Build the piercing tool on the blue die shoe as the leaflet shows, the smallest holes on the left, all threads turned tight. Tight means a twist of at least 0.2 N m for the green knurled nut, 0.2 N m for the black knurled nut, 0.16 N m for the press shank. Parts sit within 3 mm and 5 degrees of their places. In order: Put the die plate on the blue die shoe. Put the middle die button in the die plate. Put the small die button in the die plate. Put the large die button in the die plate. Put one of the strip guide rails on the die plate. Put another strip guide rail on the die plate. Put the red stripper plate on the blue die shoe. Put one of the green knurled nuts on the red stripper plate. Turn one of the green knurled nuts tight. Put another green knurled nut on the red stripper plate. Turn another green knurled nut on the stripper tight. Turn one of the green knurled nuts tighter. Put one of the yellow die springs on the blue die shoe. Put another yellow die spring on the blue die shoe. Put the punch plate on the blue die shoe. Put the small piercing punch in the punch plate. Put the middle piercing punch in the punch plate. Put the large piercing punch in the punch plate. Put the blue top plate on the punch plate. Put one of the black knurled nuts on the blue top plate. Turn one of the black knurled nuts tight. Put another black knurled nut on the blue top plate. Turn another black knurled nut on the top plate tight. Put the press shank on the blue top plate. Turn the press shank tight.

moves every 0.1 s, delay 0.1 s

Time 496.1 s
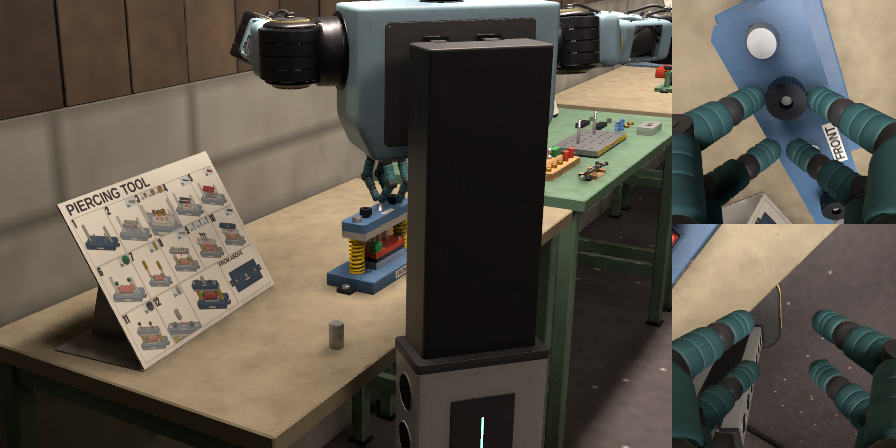C518 R578594696500600500597500525034t519475631i519525631m481525631r481475631e649546668 L525630700500600500556500417024t518521630i519481630m481490627r481510627e465546661

L499491499t500504500i500495500m500490502r500511502
L495481498m500489503r500511503
L483469498t500501501m500491503r500509503
L468462499i500498501m500494502r500506502
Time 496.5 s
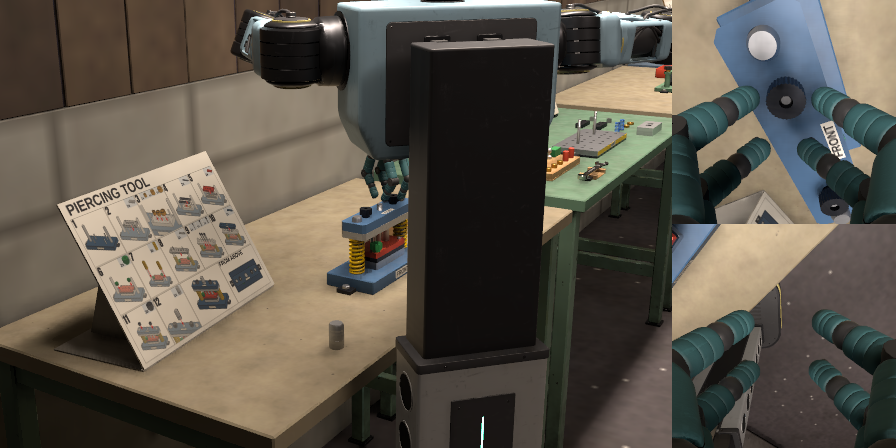C518 R579594696500600500597500525034t519475631i519525631m481525631r481475631e649546668 L525627700500600500556500417031t518524630i519477631m481482629r481519629e464544661

L448468499
L432479499m500498501
L421490499
L417497499t500501500r500501500e451495469
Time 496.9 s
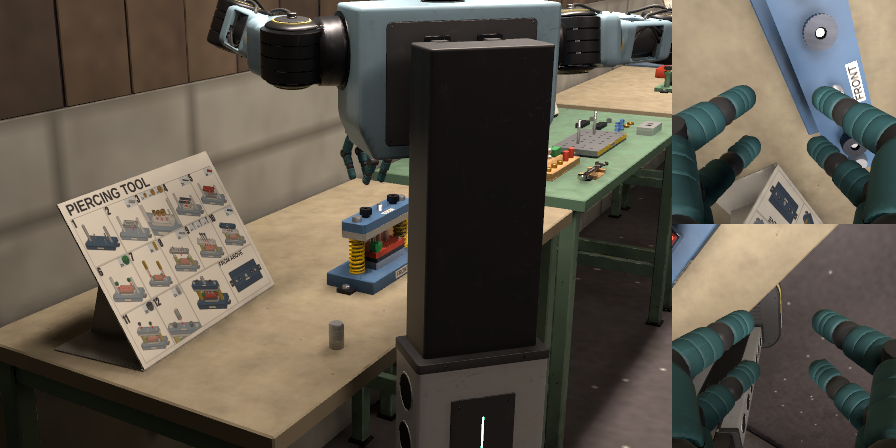C518 R579594696500600500597500525034t519475631i519525631m481525631r481475631e649546668 L511617700500600501556500417033t518524631i519475631m481476631r481524631e452538657

L419500499e457497469
L425504498e464500471
L442510498
L459514498
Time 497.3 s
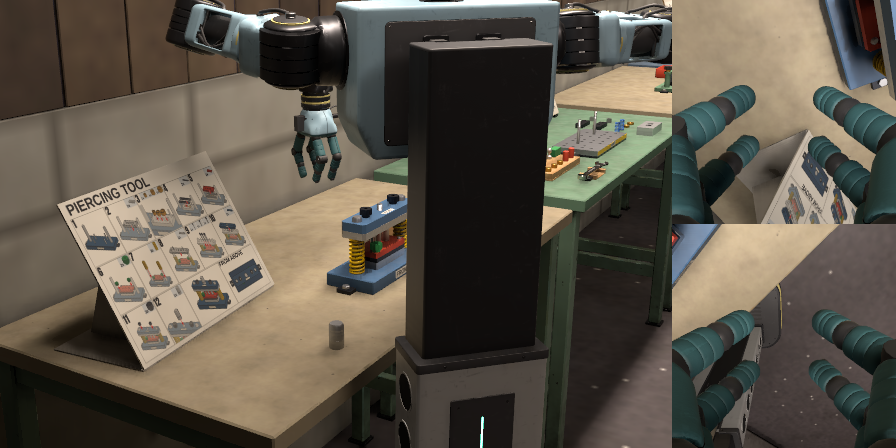C518 R578594696500600500597500525034t519475631i519525631m481525631r481475631e649546668 L489617701501600500556500417034t518525631i519475631m481475631r481525631e437537647

L477513498
hold
hold
hold
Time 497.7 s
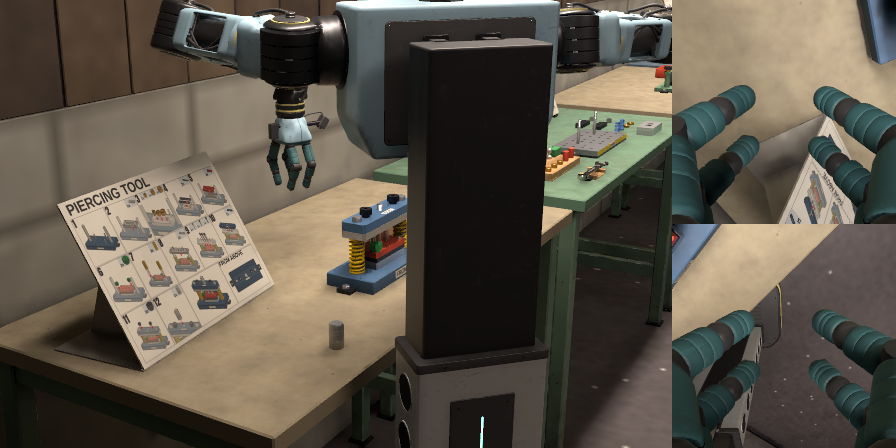C518 R578594696500600500597500525034t519475631i519525631m481525631r481475631e649546668 L475621701500600500556500417034t518525631i519475631m481475631r481525631e433539643

hold
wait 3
L501499500
hold
hold
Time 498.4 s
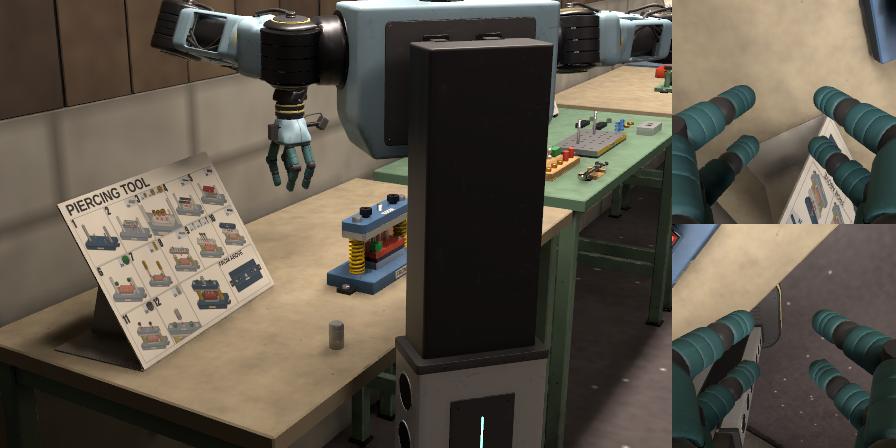C518 R579594696500600500597500525034t519475631i519525631m481525631r481475631e649546668 L475621701500600500556500417034t518525631i519475631m481475631r481525631e433539643

hold
hold
B498500504
B492498515
